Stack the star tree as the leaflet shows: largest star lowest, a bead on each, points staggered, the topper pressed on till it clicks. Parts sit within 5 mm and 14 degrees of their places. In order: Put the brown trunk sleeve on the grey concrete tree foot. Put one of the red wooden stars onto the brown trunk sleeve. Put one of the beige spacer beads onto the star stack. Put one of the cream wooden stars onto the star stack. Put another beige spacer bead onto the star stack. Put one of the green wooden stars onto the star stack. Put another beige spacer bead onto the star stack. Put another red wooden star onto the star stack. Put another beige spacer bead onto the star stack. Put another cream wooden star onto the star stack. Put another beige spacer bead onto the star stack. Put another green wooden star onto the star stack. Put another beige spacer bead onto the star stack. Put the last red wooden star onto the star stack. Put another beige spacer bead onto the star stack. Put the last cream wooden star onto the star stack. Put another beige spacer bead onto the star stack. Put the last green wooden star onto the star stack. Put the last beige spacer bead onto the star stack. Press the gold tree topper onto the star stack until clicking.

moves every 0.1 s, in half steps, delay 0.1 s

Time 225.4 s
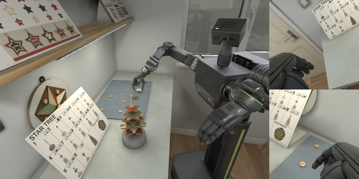C530 R502640494495589455401501514029t513511605i513567606m505537563r492534556l482533550e570599576 L558594337500600500599500516081t513510603i518411604m503410605r489410602l476412586e651576340

R522552628504540500500
R523552626504540500500
R522552628504540500500
R522552625505536498500
R522552625505534498500
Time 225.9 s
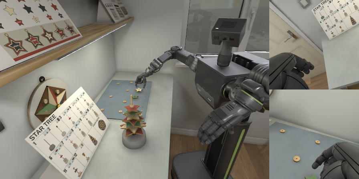C530 R505650519483590460408500539029t513511605i513567606m505537563r492534556l482533550e586607583 L558594337500600500599500516081t513510603i518411604m503410605r489410602l476412586e651576340

R520548615504526500500e583532510
R519544605503518499500e571530504
R515536587e561528501
R512528567
R507516542
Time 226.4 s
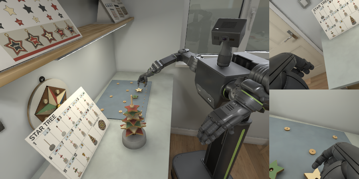C530 R509660542478591465416500554029t513511605i513567606m505537563r492534556l482533550e603614585 L558594337500600500599500516081t513510603i518411604m503410605r489410602l476412586e651576340

hold
hold
hold
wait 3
R502500496
hold
